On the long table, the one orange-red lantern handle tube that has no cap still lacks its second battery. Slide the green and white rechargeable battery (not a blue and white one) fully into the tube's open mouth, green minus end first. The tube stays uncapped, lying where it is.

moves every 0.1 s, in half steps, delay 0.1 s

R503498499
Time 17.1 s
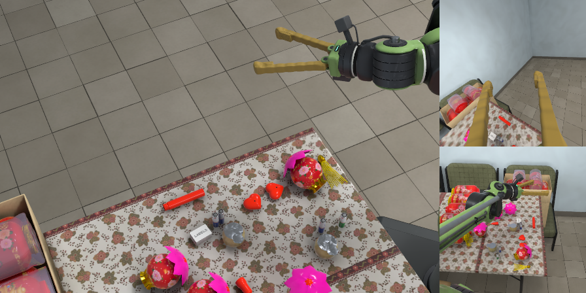C553 R517739498413526542544503590096e714684482

R508504497492502503500
R516516495480506503500
R524530492468510506500
R528540490457514509500
R532548490450518510500
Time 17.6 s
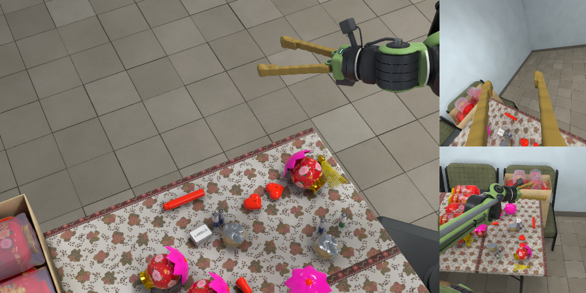C553 R521745497415532541549525583096e716684483

R535550489449520507500
R537550485449520507500
R538548484449520507500
R539550482449522507500
R537550481447522506500
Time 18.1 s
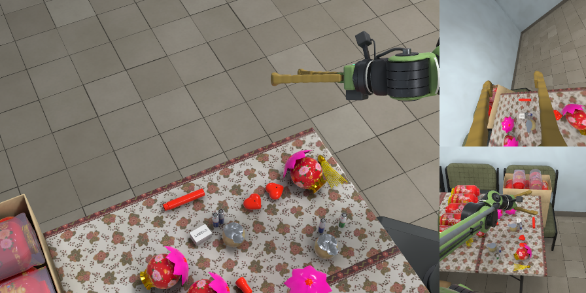C553 R530759494419545538559562552096e720686484

R538552479448524504500
R541550478451524504491
R542550477451524504500
R542550475449526503482
R541550474450526501500
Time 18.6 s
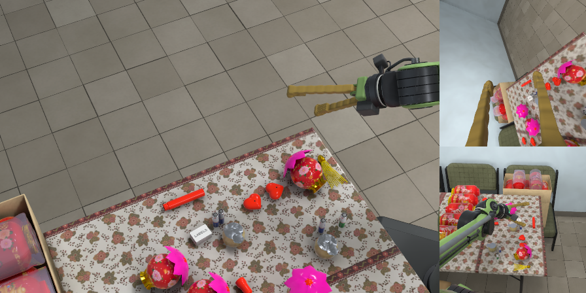C553 R540773489425558532562578504085e724689486

R542552472451526499484
R545552469451528499500
R544550467454528498486
R544550467452528497500
R545550465453530496486
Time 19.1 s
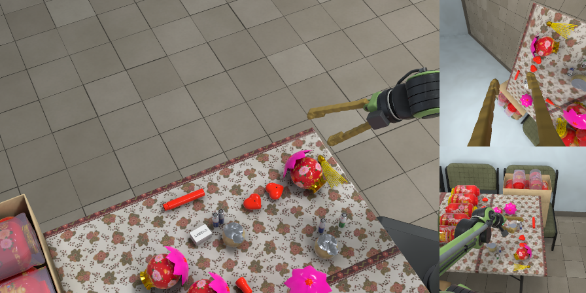C553 R551788481432570521557569455059e728691488

R548552464454532494500
R547552461454530494486
R548556460455530492500
R548560460455532490485
R547566457455532488500
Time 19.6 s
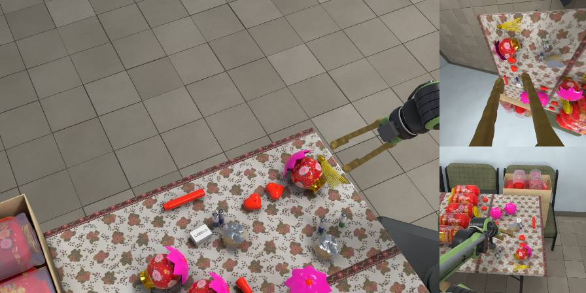C553 R562803472441580508541538417037e729692489

R549574453455532488500
R540580458461530489500
R532580465468524488500
R525578470472520488500
R513566480482512491500
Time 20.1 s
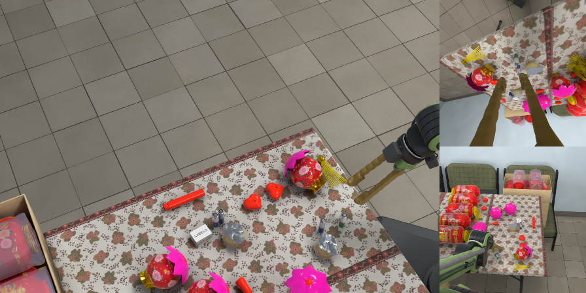C553 R572825462449586493520504402031e711683486

R503556486491506495500
R500536491496502495500
R502514496
hold
hold
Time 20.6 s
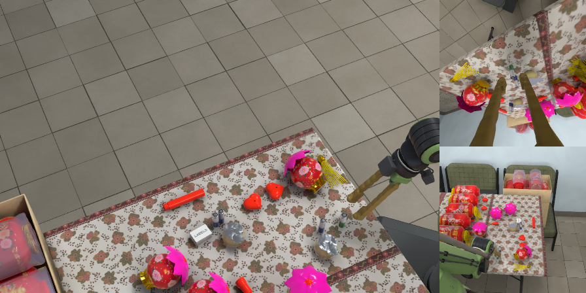C553 R572834461451587491517499401031e692677482

hold
hold
hold
R504494497
R503492495
hold
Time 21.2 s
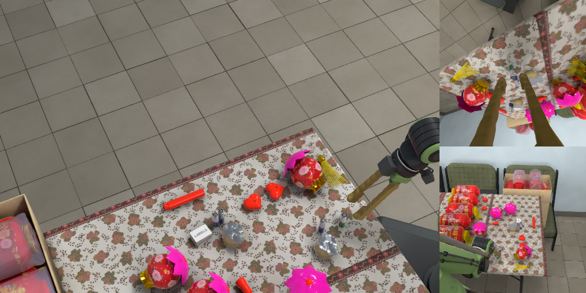C553 R572834460451587491517499401031e693677482

hold
hold
R496506498502502501500
R489516499
R479524496
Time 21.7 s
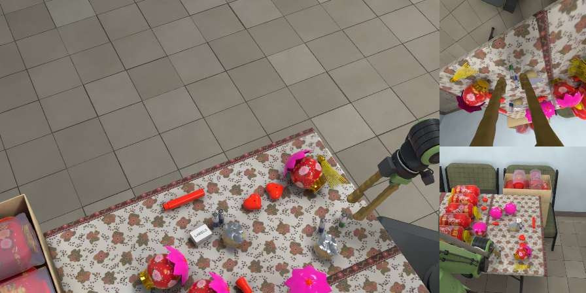C553 R570836460451587492516500401031e687676481

R482526495
R484524496500500500500
R488518496
R493514496
R493512496
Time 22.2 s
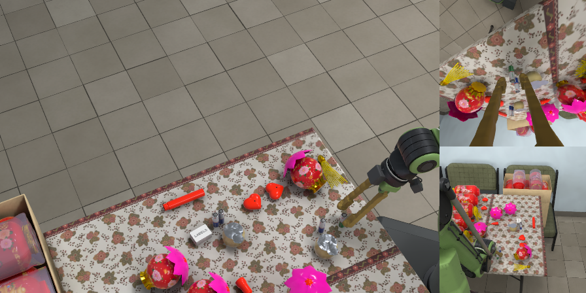C553 R566842460450586491516500401031e665675477

hold
hold
hold
R501498498502502501477
hold
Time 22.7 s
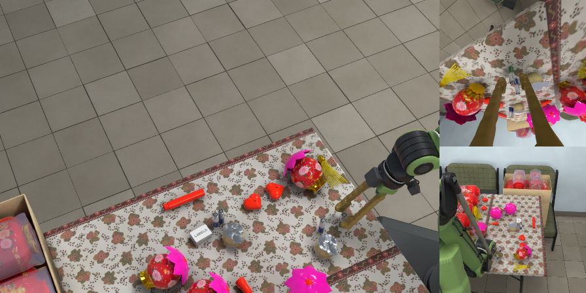C553 R565843460450587492516500401031e662675476

R502498496500500500500
hold
R503496499
hold
hold
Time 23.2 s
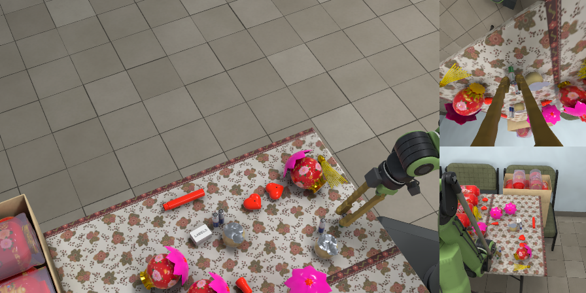C553 R565843460451587492516500401013e662675476

hold
hold
hold
R496474498
R488448498
R475428500
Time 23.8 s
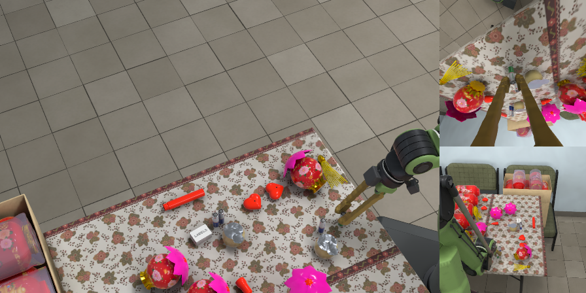C553 R564838460452587492516500401013e673675478

R452426502
R427436502
R408454504
R395476506
R395490506
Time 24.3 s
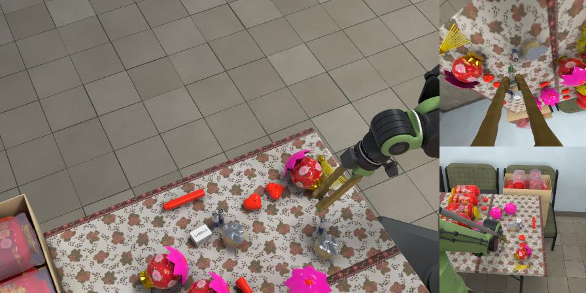C553 R544825461451587492516500401013e676675479

R396498505503500499500
R395500506505498496500
R395498506507494490500
R397498507508492484500
R397500507510490480500
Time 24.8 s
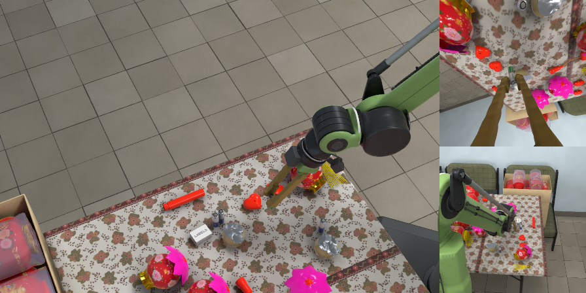C553 R516825462458591494520503402013e649676475

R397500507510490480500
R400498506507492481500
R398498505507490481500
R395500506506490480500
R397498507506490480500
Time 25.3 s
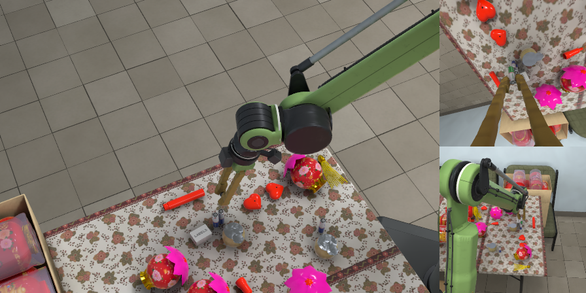C553 R488826464477597498530505405013e621684473

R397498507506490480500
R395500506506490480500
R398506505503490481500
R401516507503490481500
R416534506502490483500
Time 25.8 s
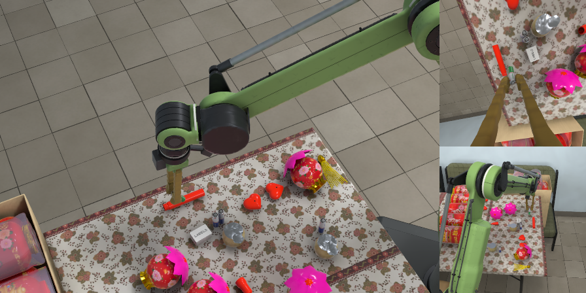C553 R460828466496600501539502408013e592700472

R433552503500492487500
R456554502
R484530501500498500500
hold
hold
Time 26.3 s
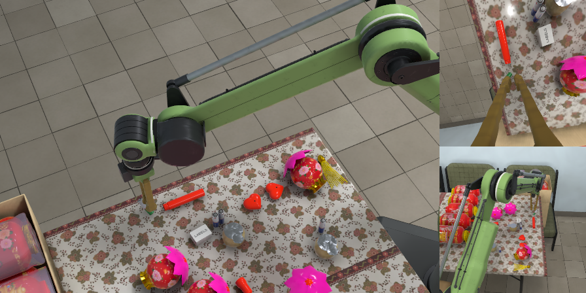C553 R450837466503600501543500410007e579712472

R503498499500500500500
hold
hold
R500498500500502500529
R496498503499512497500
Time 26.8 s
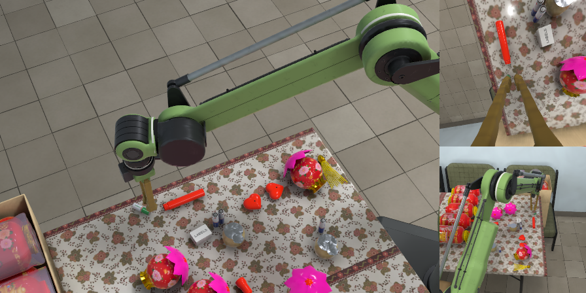C553 R451838466503600501543500410007e579712472

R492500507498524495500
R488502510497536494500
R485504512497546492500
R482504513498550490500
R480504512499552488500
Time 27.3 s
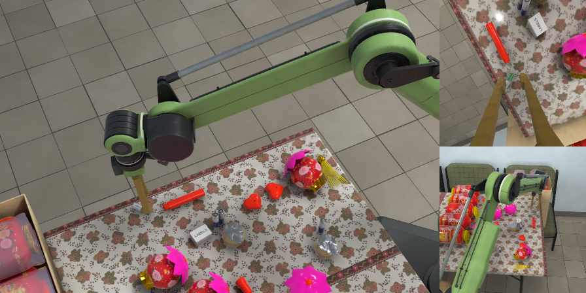C553 R447839469510599497510496401036e573718474

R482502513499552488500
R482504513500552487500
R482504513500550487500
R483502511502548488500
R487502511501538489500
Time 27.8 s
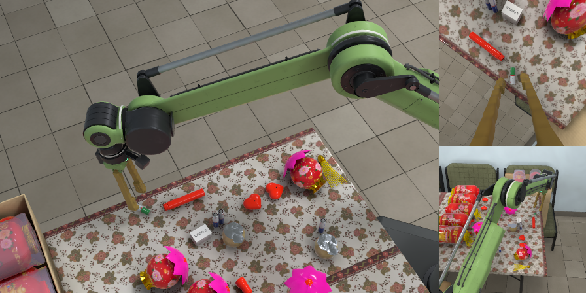C553 R442840473519598491463498407036e565728477

R490502506501528494500
R495500504502516496500
hold
R500498500500500500500
hold
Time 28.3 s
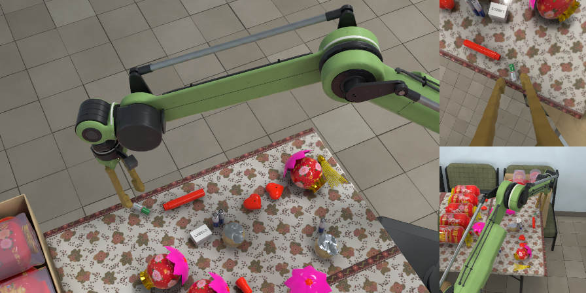C553 R440841474521597489451500413036e563731478

hold
hold
hold
hold
R502498501
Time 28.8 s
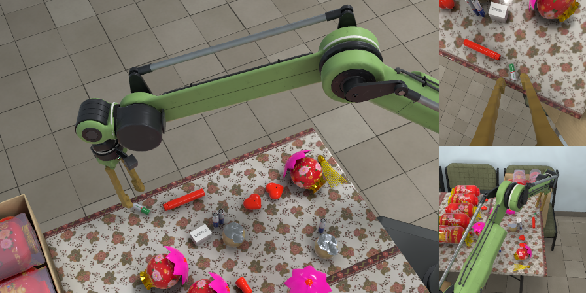C553 R440841474521597489451500413036e563731478

hold
hold
hold
R503506499
R504518497
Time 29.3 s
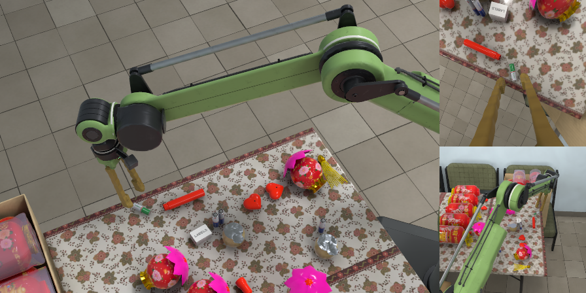C553 R440841474521597489451500413036e563731478

R504528497499502502500
R504532497
R504528497
R502524496
R503520499
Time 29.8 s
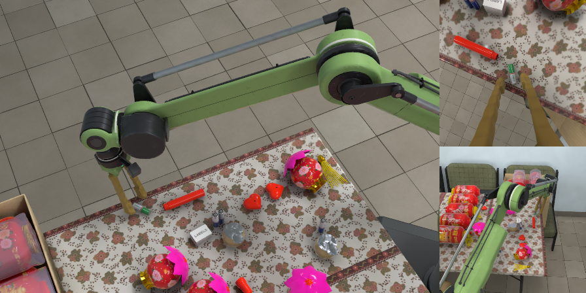C553 R441849473520597488451500413036e561734478

R502516501
hold
hold
R501502498500500500473
hold
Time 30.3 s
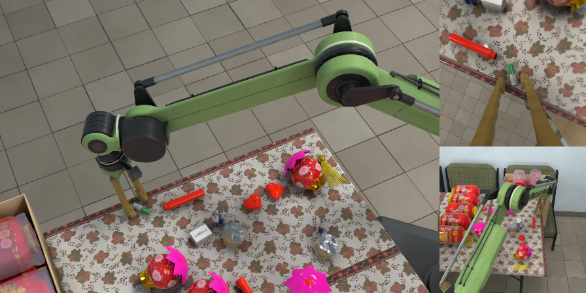C553 R441851473521597488451500413036e561735478

hold
hold
hold
R501502498
hold
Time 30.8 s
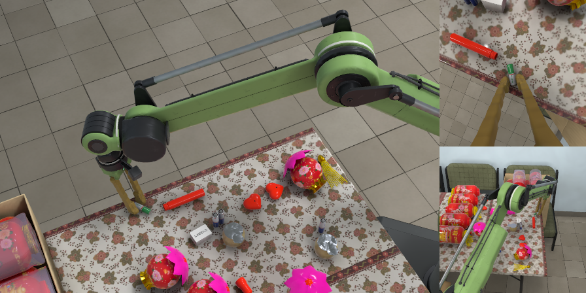C553 R441851474521597488451500413013e561735478

hold
hold
hold
R503494495499494502500
R504488493498486504500
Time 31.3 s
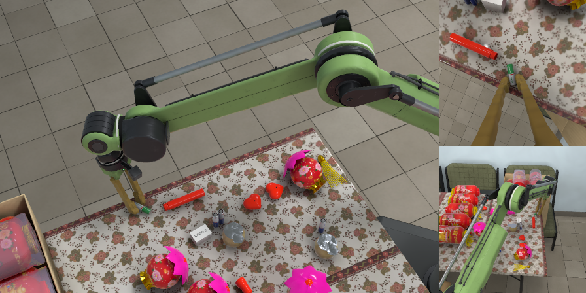C553 R441851473520597488452499412013e561734478

R506484492498476508500
R507484495499468511500
R509486491499464511500
R507490490499462511500
R508494489500462509500
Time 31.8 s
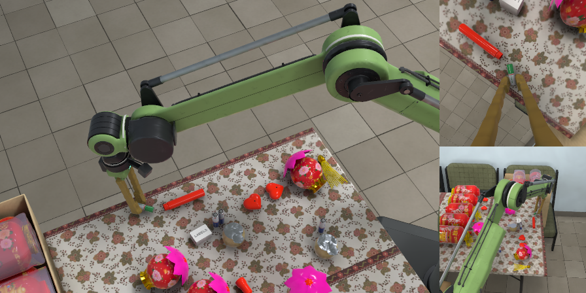C553 R443849471515599492479495402013e565728476

R509494491502462510500
R509496491502462510500
R512496490500462509500
R510496489501464507500
R510496489503464508500
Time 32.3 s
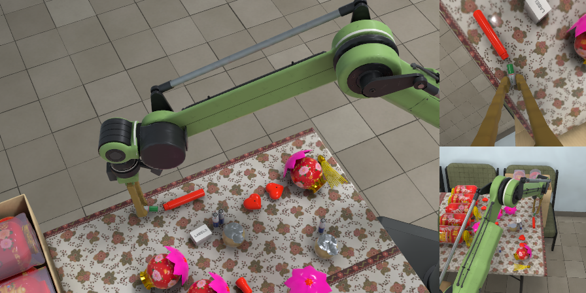C553 R445848469509600497514495401013e569723474

R510496489503462508500
R510500489503464506500
R506502492502472505500
R506502492503480504500
R505500496501490503500
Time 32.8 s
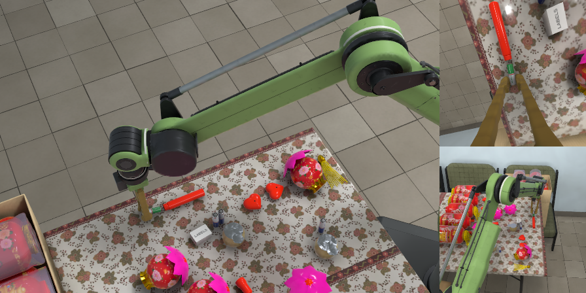C553 R447849467504600501541499409013e572719472

hold
R502498501
hold
hold
hold
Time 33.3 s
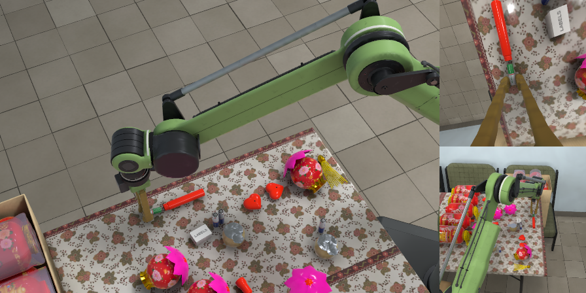C553 R447849467503600501542499409013e572719472

R505496503
R509498505502498501500
hold
R503498499
hold
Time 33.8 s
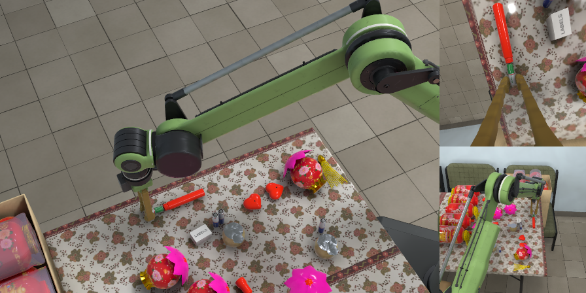C553 R448849467503600501543500410013e573718472

hold
hold
hold
hold
R506496501500502500500
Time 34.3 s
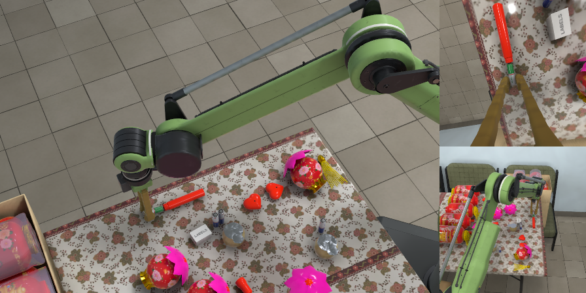C553 R448849467503600501543500410013e573718472

R510496503
R510496503
R506496501
R504494500
R504494500501500498500
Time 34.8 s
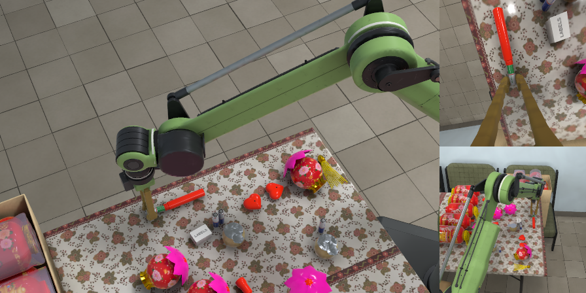C553 R449849468503600501542500409013e574717472

R504498502505500491500
R504504502507500483500
R508508502509500478500
R512506504510500480500
R508502502506500488500
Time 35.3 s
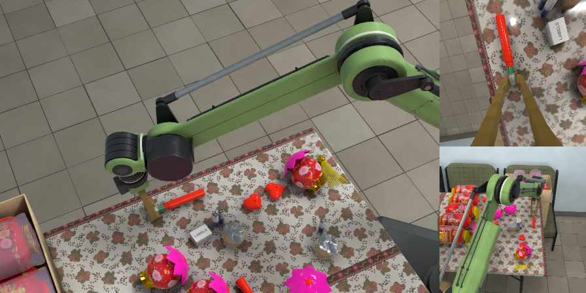C553 R451850469516598508542500409013e569723470

R504498500
hold
hold
hold
R504498502
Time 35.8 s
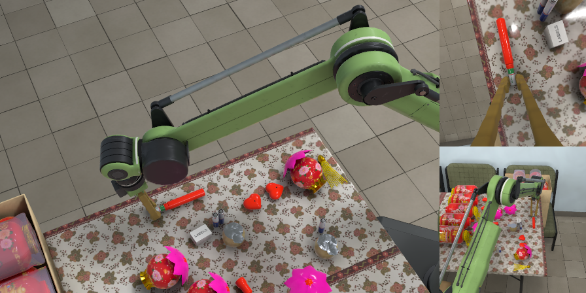C553 R451850469518598509542500409013e568724470

R505498503501500498500
R512498504
R515498506502500496500
R519496507
R517498507
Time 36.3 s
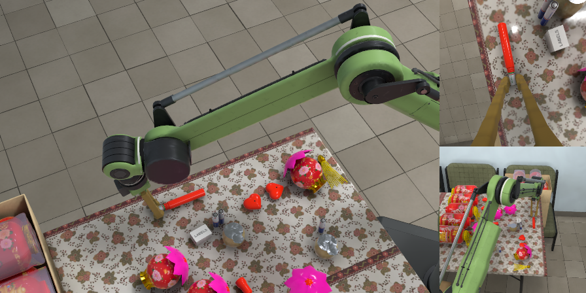C553 R454850470520597509542500409013e569723470

hold
R504498500
hold
hold
hold
R501498498500500500510
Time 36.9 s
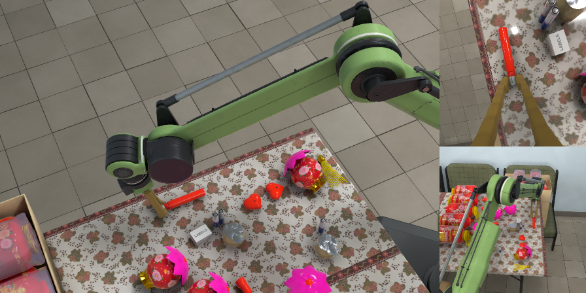C553 R455851471520597509542500409013e569723471

R503496499500500500508
hold
hold
hold
hold
R488502494
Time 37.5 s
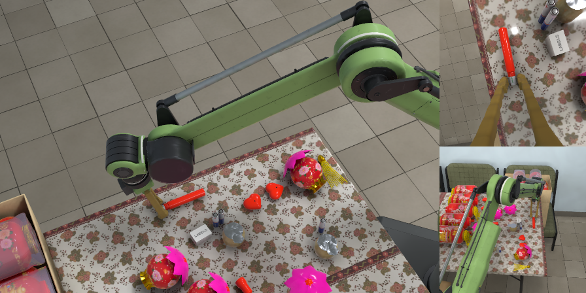C553 R456850471521597509542500409021e569722471

R467508485
R464508483502500501486
R480502492
R495502497500500500500
hold
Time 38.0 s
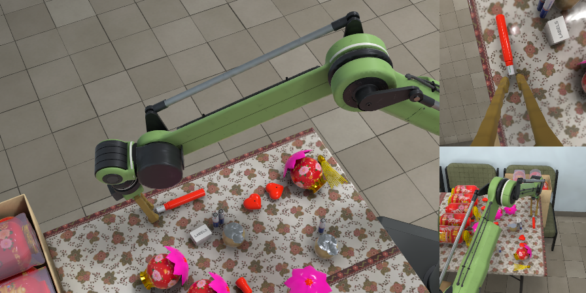C553 R450851468521597510542500409011e566728469

hold
hold
R505500498
R509500500
R514498503
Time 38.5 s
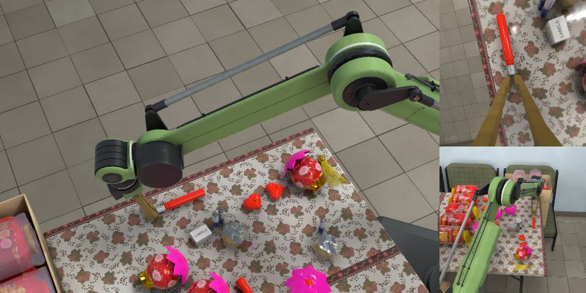C553 R450851468520597510542500409004e566727469

R517498507
R517498507
R517496507
R515496506
R513496505
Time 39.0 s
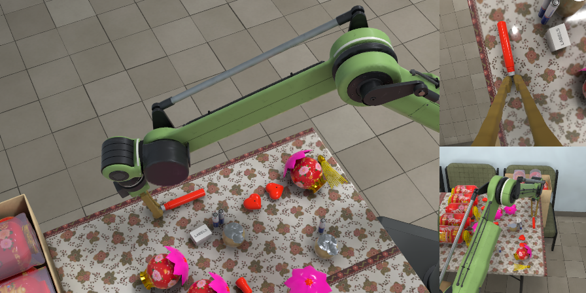C553 R454851470520597510542500409004e568724470

R508498502
hold
R502496501
hold
hold
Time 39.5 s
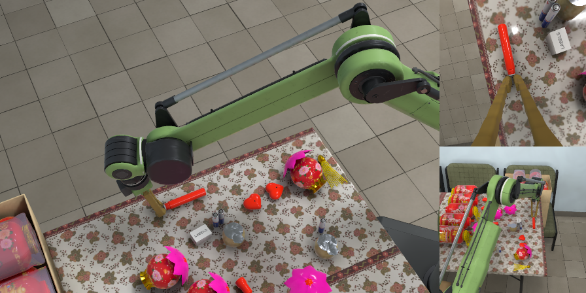C553 R455851471521597510542500409004e569723471

R501498498
hold
hold
R492482494498500504500
R485464490495500509540
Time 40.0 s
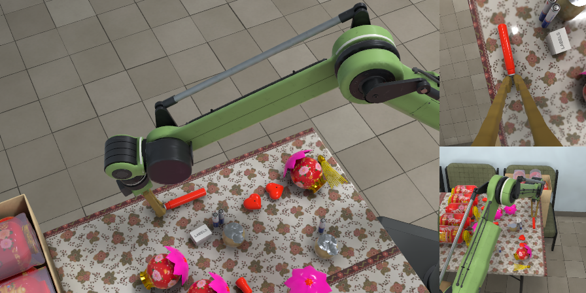C553 R454850470520598509542500409004e569723471

R491446491492500516540
R500438496490500524540
R508432497487500529540
R513430498486500531540
R512432499486500531540
